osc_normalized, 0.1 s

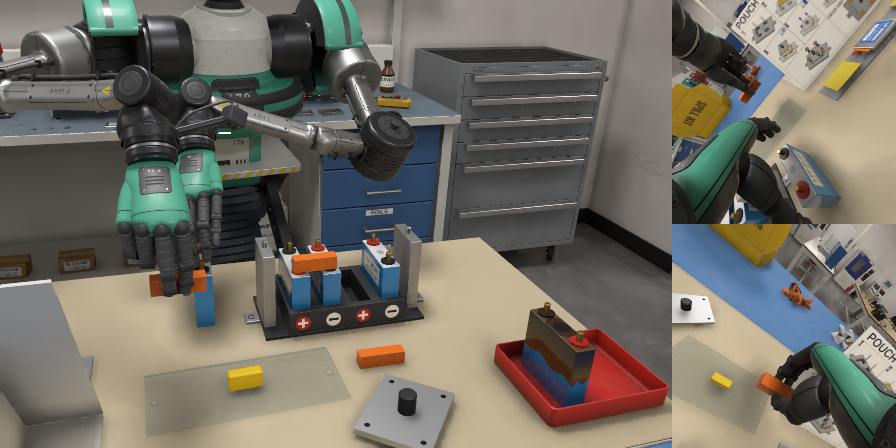R 563 -201 162, 0 0 -100, 99 -13 0, 12, tips 16 32 124, 25 59 126, 6 60 125, -10 43 55, -22 42 51. L 369 -143 114, 10 9 -99, -94 34 -6, 96, tips 16 21 117, 21 -115 119, 4 -115 120, -13 -116 116, -28 -111 98. Base. Camera 1211 -288 510, -84 37 -40, 40 92 2

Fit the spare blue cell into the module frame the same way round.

[0.000, 0.000, 0.000, 0.000, 0.000, 0.000, 0.99, 0.000, 0.000, 0.000, 0.000, 0.000, 0.000, 0.000, 0.000, 0.000, 0.000, 0.000, 0.000, 0.000, 0.000, 0.000, 0.002, 0.005, -0.054, 0.000, 0.000, 0.000, -1.00, 0.000, 0.000, 0.000, 0.000, 0.000, 0.000, 0.000, 0.000, 0.000, 0.000, 0.000, 0.000, 0.000, 0.000, 0.000, 0.000, 0.000, 0.000]
